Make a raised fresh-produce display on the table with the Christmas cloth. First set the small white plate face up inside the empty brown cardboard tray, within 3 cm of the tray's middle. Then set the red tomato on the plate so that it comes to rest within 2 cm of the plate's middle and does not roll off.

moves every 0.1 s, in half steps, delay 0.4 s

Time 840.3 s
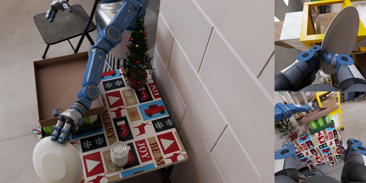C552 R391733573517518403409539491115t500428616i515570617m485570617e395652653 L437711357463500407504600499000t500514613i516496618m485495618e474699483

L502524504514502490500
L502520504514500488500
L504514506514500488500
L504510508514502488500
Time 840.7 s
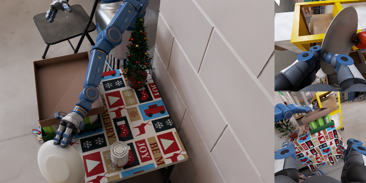C552 R391733573517518403409539491115t500428616i515570617m485570617e395652653 L438719358463511408508599509000t500514613i516496617m485495618e474700483

L502508508512504488500
L504508508512502486500
L506506508514502486500
L508506510516502486500
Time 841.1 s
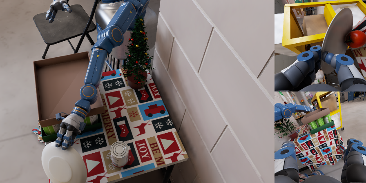C552 R391733573517518403409539491115t500428616i515570617m485570617e395652653 L438723358464524410516597519000t500514613i516497617m485495618e475698482

L514506514514502488500
L518504516514502488500m500511493
L516500518514504488500
L518500518512504488500
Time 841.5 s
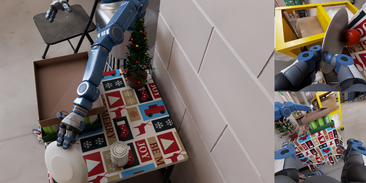C552 R391733573517518403409539491115t500428616i515570617m485570617e395652653 L439724360465535413526593527000t500514613i516497617m485495618e476696482

L514498516512502490500
L512496516512502490500
L512494512512502490500
L512494510512502490500
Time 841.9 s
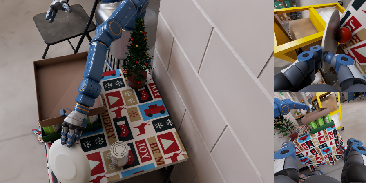C552 R391733573517518403409539491115t500428616i515570617m485570617e395652653 L442725363467547418535587535000t500514613i515496617m485495618e474690483

L512498510512502492500
L508496508510502494500
L506496506
L502500504502500498500
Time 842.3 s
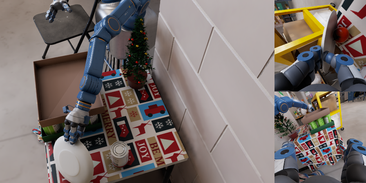C552 R391733573517518403409539491115t500428616i515570617m485570617e395652653 L445724366469555423541581541000t500515613i515496618m485495618e473687484

hold
L500500500
hold
hold
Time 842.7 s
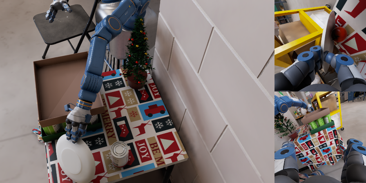C552 R391733573517518403409539491115t500428616i515570617m485570617e395652653 L446724367470560426544577545000t500515614i515496618m485495618e474686484

hold
hold
L502502502
hold
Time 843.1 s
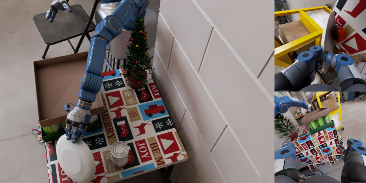C552 R391733573517518403409539491115t500428616i515570617m485570617e395652653 L446724367471560426545577545000t500515614i515496618m485495618e474686484

Lt500483487i498509495m501512493
hold
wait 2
L500500508
L500498514504498500500
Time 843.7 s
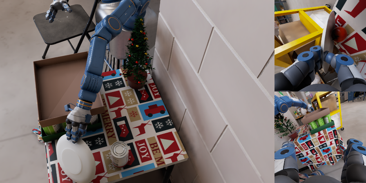C552 R391733573517518403409539491115t500428616i515570617m485570617e395652653 L446724367471560426545577545000t500515614i515496618m485494619e474686484

L498496522504494502500
L500496526504494502500
L502494530504494500500
L506494530504494502500i499511494
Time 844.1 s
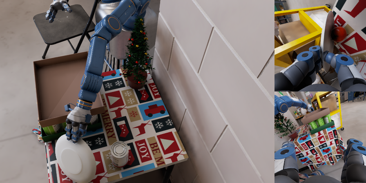C552 R391733573517518403409539491115t500428616i515570617m485570617e395652653 L446724367471560426545577545000t500515614i515495618m485496618e473685484

L508494530
L512494530504500500500e498458518
L516496528e504460514
L520496524504502500500
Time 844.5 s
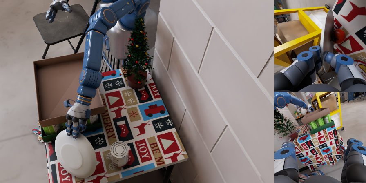C552 R391733573517518403409539491115t500428616i515570617m485570617e395652653 L446723372473561426542577548000t500515614i515495618m485496618e467678489

L522494520506506498500
L524494516506508496500
L526496512504508498500
L526496508504510498500
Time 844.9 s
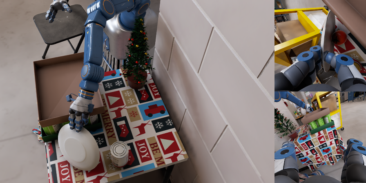C552 R391733573517518403409540491115t500428616i515570617m485570617e396652653 L448723379473562427540576550000t500515614i515496618m485496618e466668493

L524496506502510498500
L522496504502510496500
L522498504502510496500
L522498502500510498500
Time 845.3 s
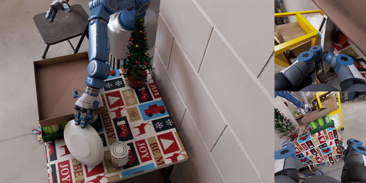C552 R391733573517518403409539491115t500428616i515570617m485570617e395652653 L453722382470565430544574550000t500515614i515496618m485496618e469663494

L522498500500510498500
L520496500502510496500
L518498500502510496500
L520498500500508498500
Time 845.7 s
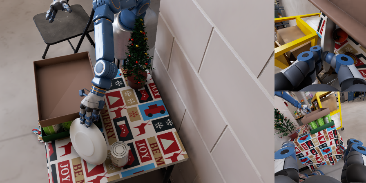C552 R391733573517518403409539491115t500428616i515570617m485570617e395652653 L458721383466566433549573547000t500515614i515496618m485496618e473661493

L518498498500508498500
L516498498500508498500
L510498500500508498500
L510498500
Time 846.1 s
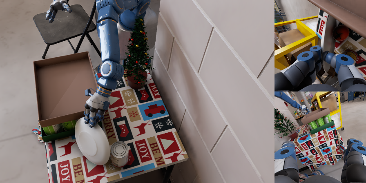C552 R391733573517518403409539491115t500428616i515570617m485570617e395652653 L462721383462567436554572544000t500515614i515496618m485496618e477661491

L506498500500502498500
hold
hold
hold
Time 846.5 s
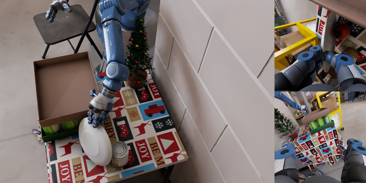C552 R391733573517518403409539491115t500428616i515570617m485570617e395652653 L466721382459567439557571540000t500515614i515496618m485496618e480662489

hold
L498498498498498502500
L494498496494498506500
L486496494488498512500
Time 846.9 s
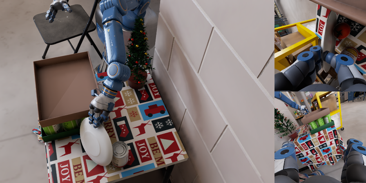C552 R391733573517518403409539491115t500428616i515570617m485570617e395652653 L466720382459567439558571539000t500515614i515496618m485496618e480662489

L478494488482496516500
L470494480476498520500
L466486476474500520500
L476450480480498512500
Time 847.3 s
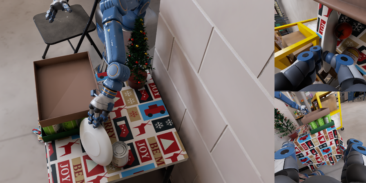C552 R391733573517518403409539491115t500428616i515570617m485570617e395652653 L465720382458565437556573538000t500515614i515496618m485496618e481662489

L488410488490496504500
L496384500498496498500
L502386508504498492500
L506390516510500484500
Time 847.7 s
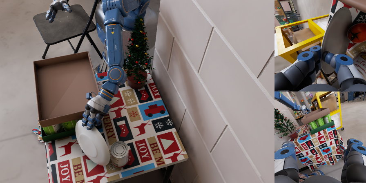C552 R391733573517518403409539491115t500428616i515570617m485570617e395652653 L459719378451547427544586526000t500514613i515496618m485495618e483662488

L508398526514502476500
L512412534516504470500
L514430540516504466500
L512448544514508466500
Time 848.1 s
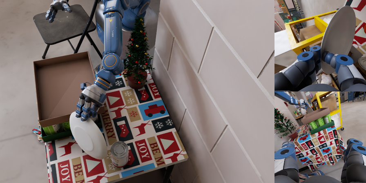C552 R391733573517518403409539491115t500428616i515570617m485570617e395652653 L458694377454547425546585525000t500514613i515496618m485495618e483652495

L505460548512512466500
L496474546506516466500
L488484544502522468500
L484490544500524470500
